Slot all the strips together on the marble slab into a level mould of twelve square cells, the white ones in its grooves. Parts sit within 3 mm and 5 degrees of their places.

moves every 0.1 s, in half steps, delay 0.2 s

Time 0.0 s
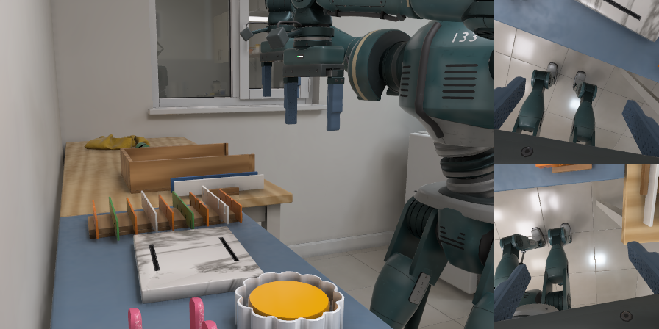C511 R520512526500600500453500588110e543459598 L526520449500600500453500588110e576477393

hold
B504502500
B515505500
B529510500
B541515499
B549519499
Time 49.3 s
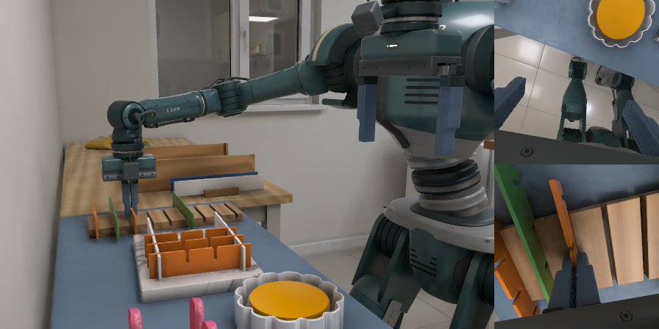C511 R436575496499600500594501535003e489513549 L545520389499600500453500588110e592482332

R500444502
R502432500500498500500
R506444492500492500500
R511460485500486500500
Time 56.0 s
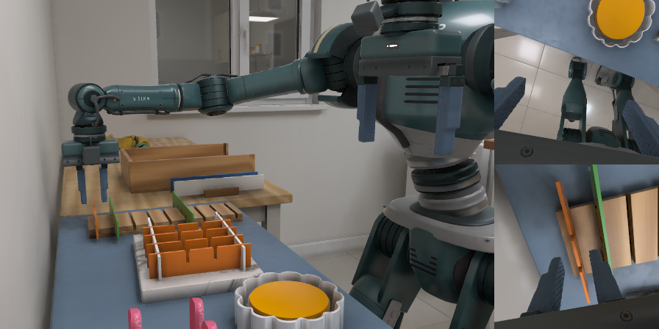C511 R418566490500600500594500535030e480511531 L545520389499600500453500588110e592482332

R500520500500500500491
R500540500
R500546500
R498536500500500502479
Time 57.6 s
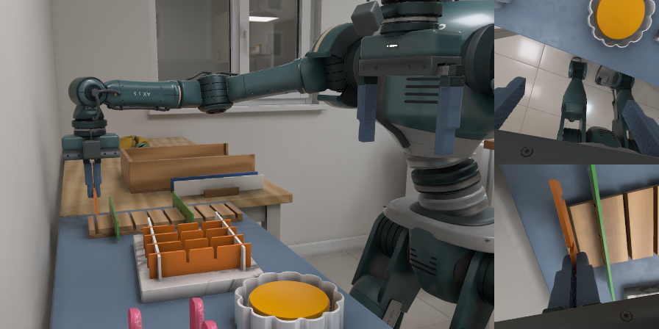C511 R419561489500600500592500538003e480508533 L545520389499600500453500588110e592482332

R566486470500446500500
R574494462500438500500
R579498461500434498500
R579500461500434498500
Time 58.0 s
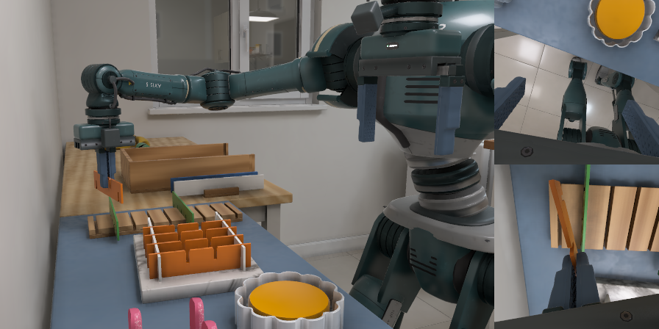C511 R429556484499600500578501563003e482508537 L545520389499600500453500588110e592482332

R578502463500432498500
R581504461500432498500
R579508461500434500500
R576510463500436500500
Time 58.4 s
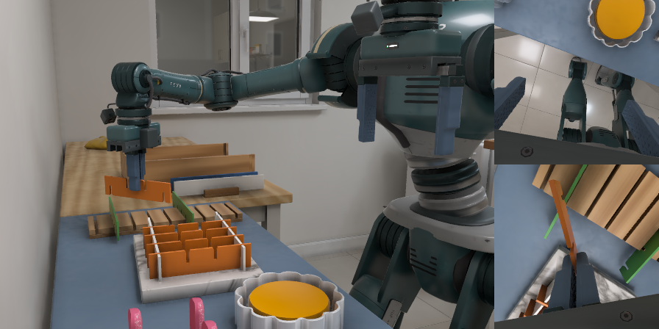C511 R449556475500600500531500595003e483509541 L545520389500600500453500588110e592482332

R568510466500444498500
R556508471500454498500
R539506480500466500500
R523504489500480500500
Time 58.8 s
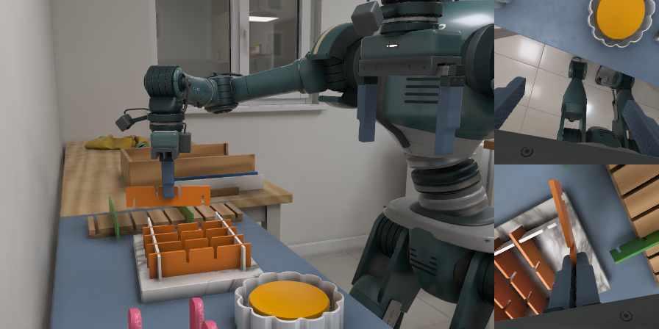C511 R463558468500600500490500599003e483510539 L545520389499600500453500588110e592482332

R510504495
hold
R500500500500500500500
hold
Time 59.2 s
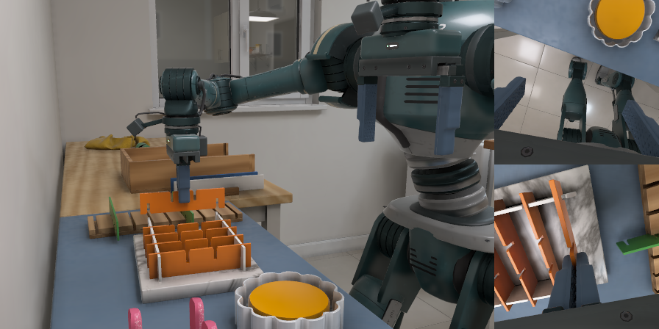C511 R470559464500600500472500596003e483511538 L545520389499600500453500588110e592482332

hold
R500504500
R500510502498500500500
R500518502
R500520500
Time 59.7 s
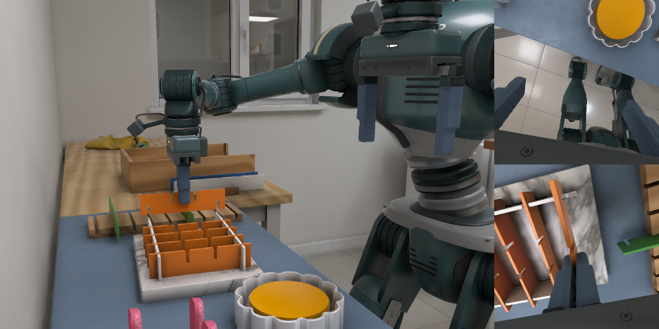C511 R470560465500600499472501596003e483512538 L545520389499600500453500588110e592482332

R500522500
R500524500
R500524500
R500520498
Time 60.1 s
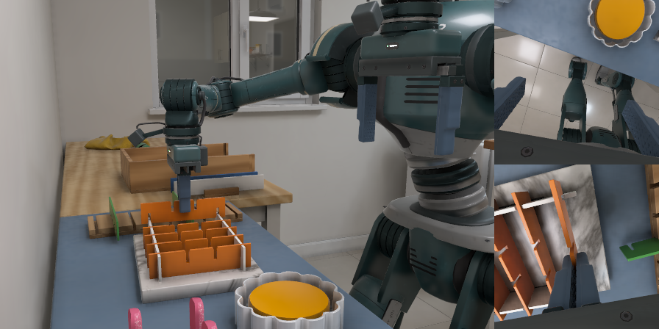C511 R470564465500600499472501596003e484513539 L545520389499600500453500588110e592482332

R500520500
R500524500
R500522500
R500516500
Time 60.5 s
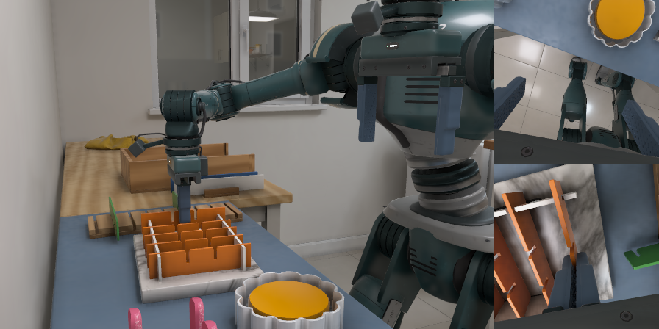C511 R470570465500600499472501596003e484515539 L545520389499600500453500588110e592482332

R500508500
hold
hold
R500500500
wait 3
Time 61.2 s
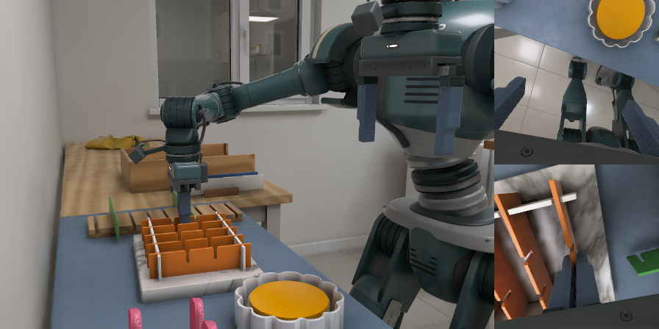C511 R470572465500600499472501596003e484516538 L545520389499600500453500588110e592482332

R500500500500500500513
hold
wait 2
R500498500
R500490500
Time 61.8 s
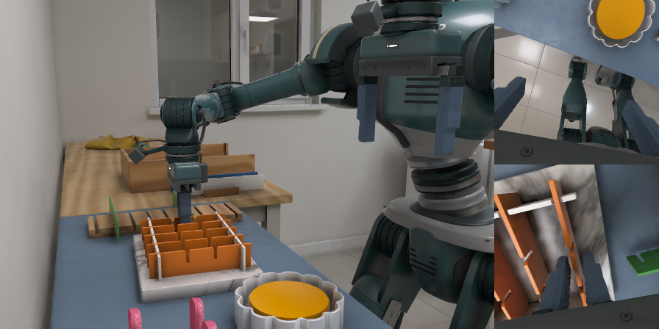C511 R470572465500600499472501596016e484516538 L545520389499600500453500588110e592482332

R500478500
R500462500
R500458502500502500514
R500464508500508500500
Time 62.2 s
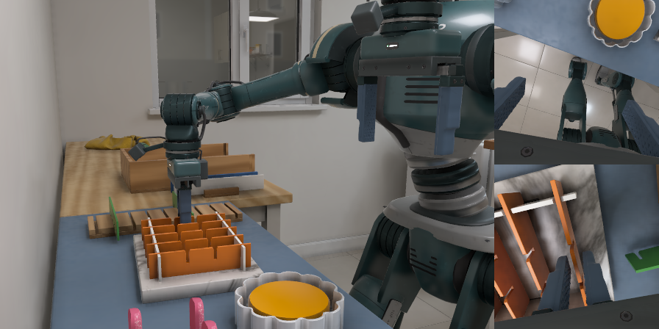C511 R470569465500600499472501596016e484515539 L545520389499600500453500588110e592482332

R497472520500518500500
R492480536500532500500
R491486552500546500500
R488492563500558500500
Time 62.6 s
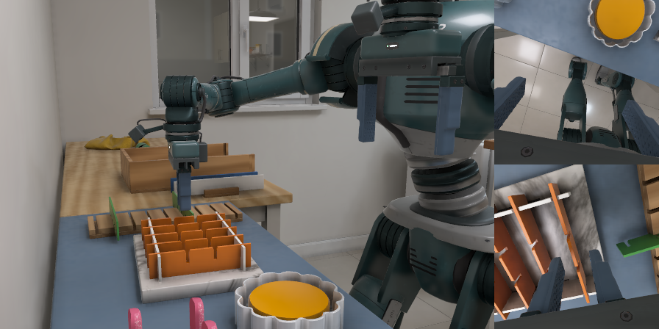C511 R469561468500600499482501598030e485511542 L545520389499600500453500588110e592482332

R488496569500564500500
R488498571500566500500
R486502573502568498500
R486506573502568498500
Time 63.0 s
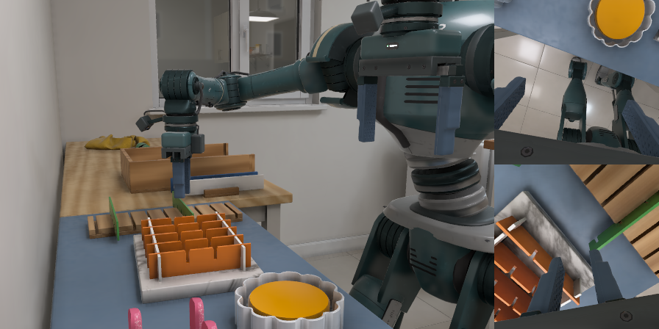C511 R467559482499600499526501596030e492508555 L545520389499600500453500588110e592482332

R486512571500568500500
R486518571500566500500
R488520567500562500500
R488522559500556500500
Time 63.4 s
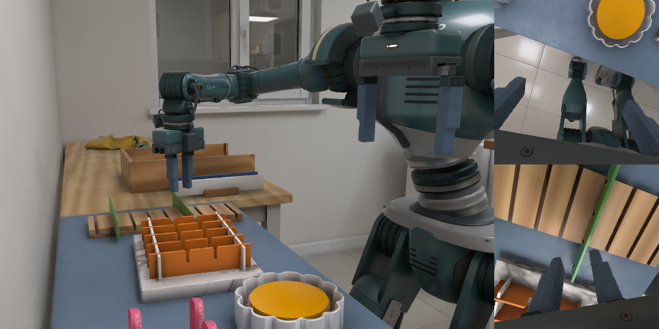C511 R464560496500600500566500575030e498505563 L545520389499600500453500588110e592482332

R491520546500544500500
R494516532500528500500
R497510518500516500500
hold
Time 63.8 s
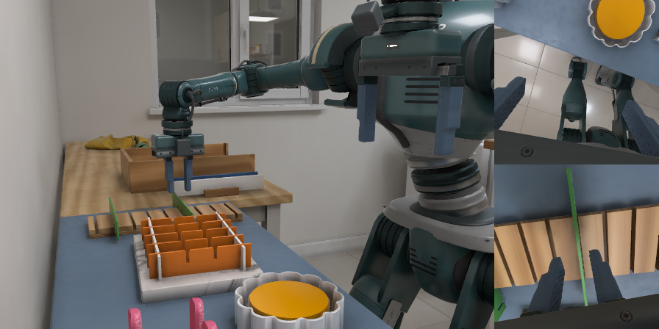C511 R461565509500600500591500541030e505501569 L545520389499600500453500588110e592482332

hold
R500500500
hold
R500508498500500500491
R502526496500498500500
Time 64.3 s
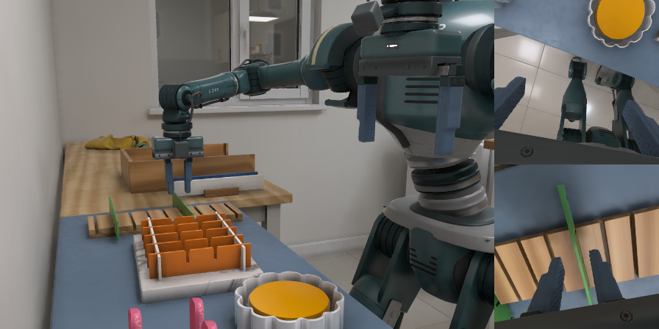C511 R461566511500600500594500534030e506500570 L545520389499600500453500588110e592482332

R504538496
R502540498
R500530500500500500479
R500514502
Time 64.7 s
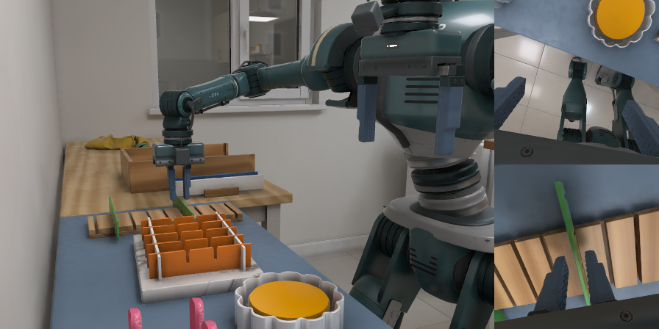C511 R461571511500600500594500535021e505502570 L545520389499600500453500588110e592482332

hold
hold
hold
hold
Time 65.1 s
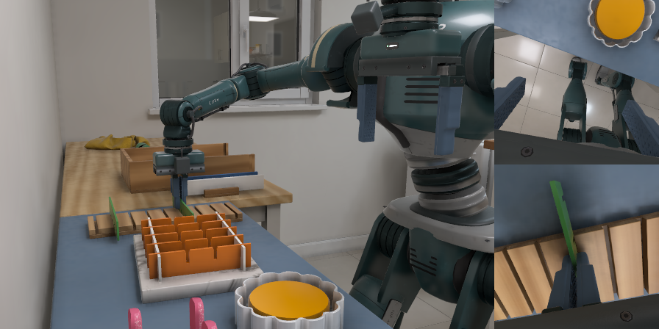C511 R461575511500600500594500535003e505503569 L545520389499600500453500588110e592482332

R500494498
R500480498
R500460500
R500440502
R500434496
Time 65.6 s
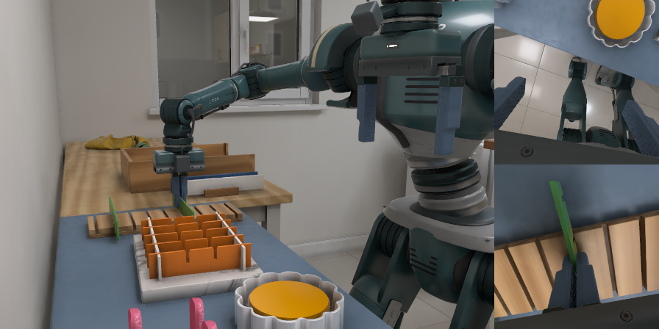C511 R461572511500600500593500535003e505502570 L545520389499600500453500588110e592482332

R503450484
R504464466
R506476442500502500500
R509482418500504500500e453522455
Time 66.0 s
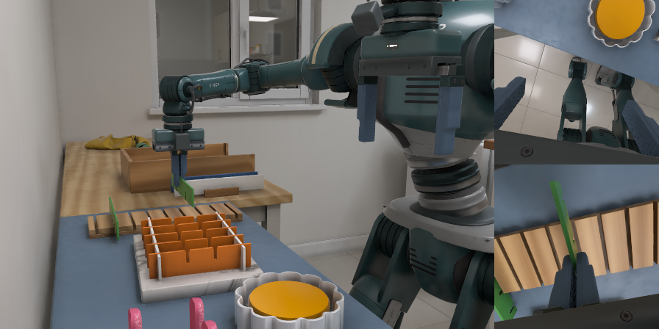C511 R462560508500600500594500535003e504501569 L545520389499600500453500588110e592482332

R512488399502504500500
R513492385502504500500
R513498381500504500500
R513502379498504500500
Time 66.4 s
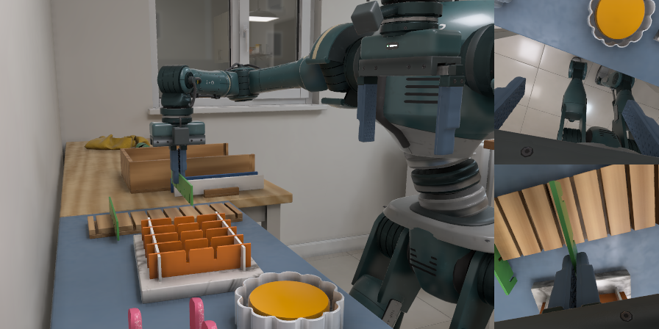C511 R464556489500600500594500533003e492507555 L545520389499600500453500588110e592482332

R513506383498504500500
R513508387500504500500
R512510403
R511510425500502500500
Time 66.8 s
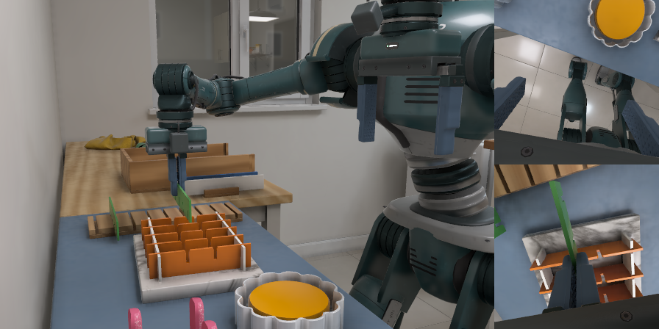C511 R467557466500600500595500530003e483512538 L545520389499600500453500588110e592482332

R507506450
R504504470
hold
hold
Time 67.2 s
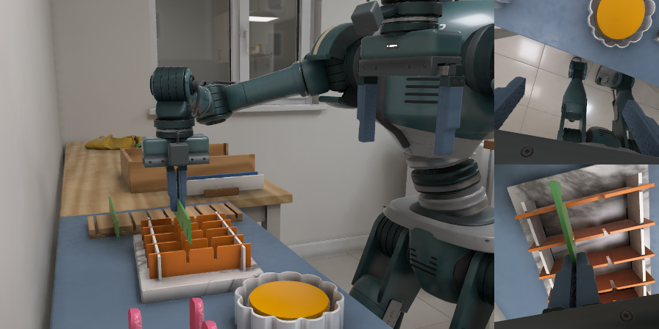C511 R469559448500600500596500528003e479515520 L545520389499600500453500588110e592482332

hold
R500500500
R500502500
R498506500498502502500
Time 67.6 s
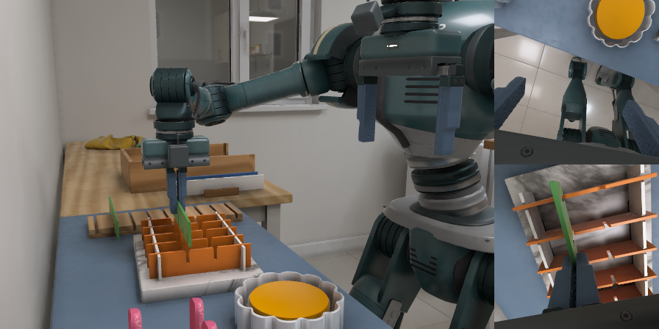C511 R469559447500600500596500528003e479516520 L545520389499600500453500588110e592482332

R498512502
R498516502
R500520500
R500524498
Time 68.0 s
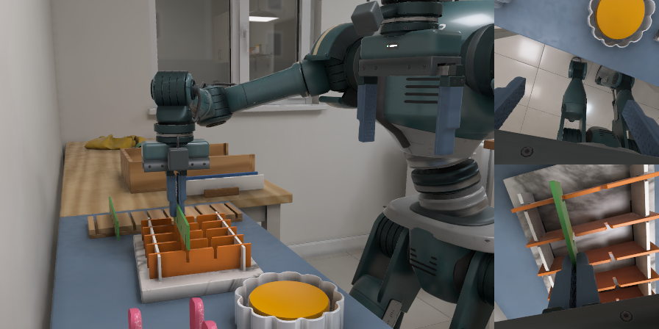C511 R469561447500600499596501527003e479516521 L545520389499600500453500588110e592482332

R500524500
R500522500
R500522500
R500522500
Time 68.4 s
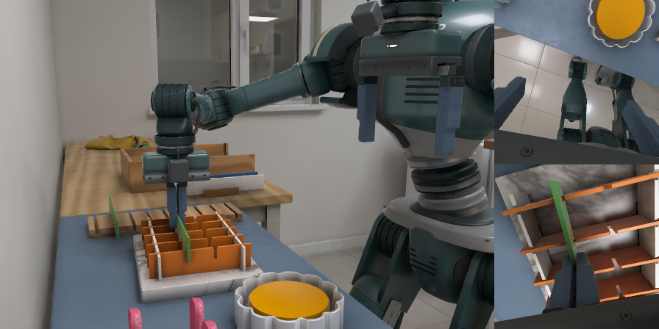C511 R469566447500600499596501528003e480518521 L545520389499600500453500588110e592482332

R500522500
R500520500
R500514500
hold
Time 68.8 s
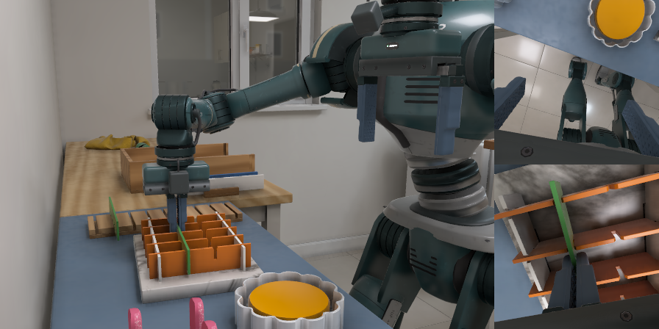C511 R469571447500600499596501528003e481520521 L545520389499600500453500588110e592482332

hold
R500502500500500500513
hold
hold
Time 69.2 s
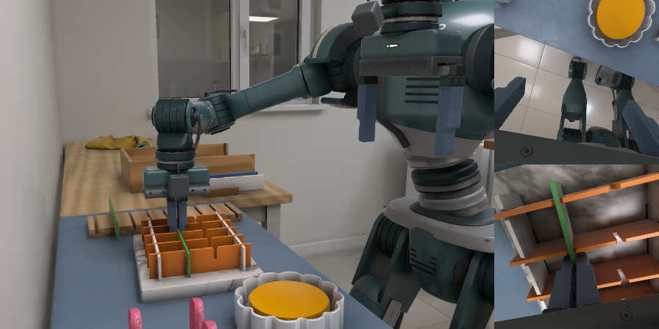C511 R469572447499600499596501528003e481521521 L545520389499600500453500588110e592482332

hold
hold
R500492500
R500482500
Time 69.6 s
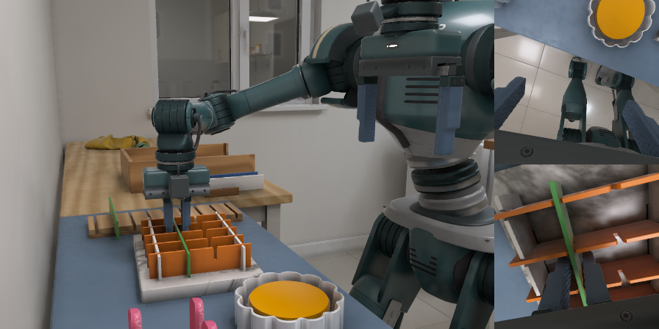C511 R469572447499600499596501528016e481521521 L545520389499600500453500588110e592482332

R500468500
R500458502500500500514
R494460508
R485470517
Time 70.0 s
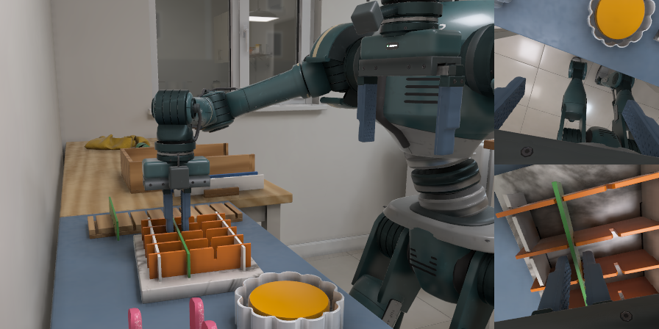C511 R469567447499600499596501528016e480519521 L545520389499600500453500588110e592482332

R470478534500498500500
R453482555
R437488574500496498500
R427494586
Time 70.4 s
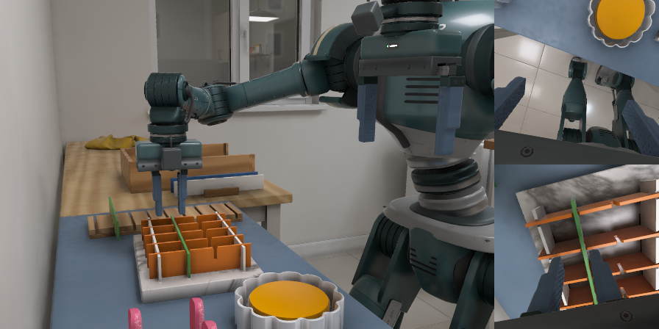C511 R464561453499600499596501528030e480516525 L545520389499600500453500588110e592482332

R422498591500496500500
R420502593500494500500
R420508593
R420516593500496500500
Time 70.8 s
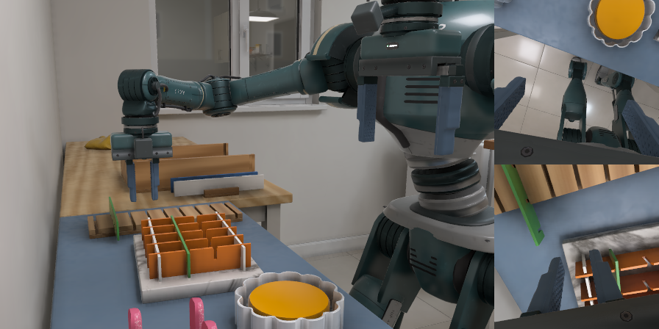C511 R445560475500600499595500532030e483511539 L545520389499600500453500588110e592482332

R431522584
R440522570502496502500
R457520549
R474514530
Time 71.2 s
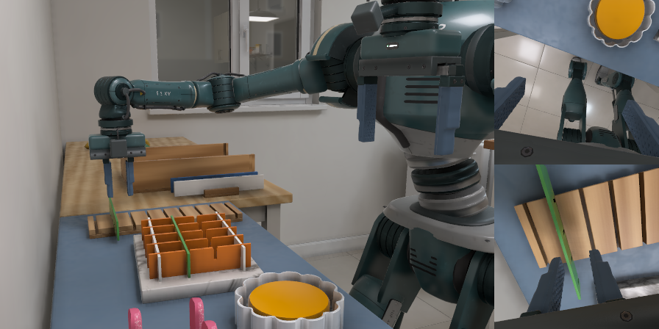C511 R429564493500600500594500534030e485510543 L545520389499600500453500588110e592482332

R487508515500500500500
hold
hold
hold
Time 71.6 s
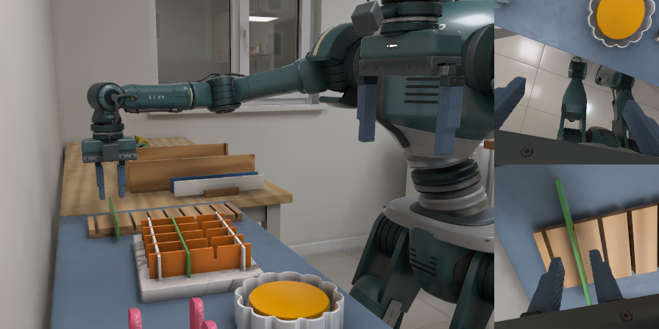C511 R425566498500600500594500535030e485510543 L545520389499600500453500588110e592482332

hold
R500522502500500500491
R498542504
R498546502
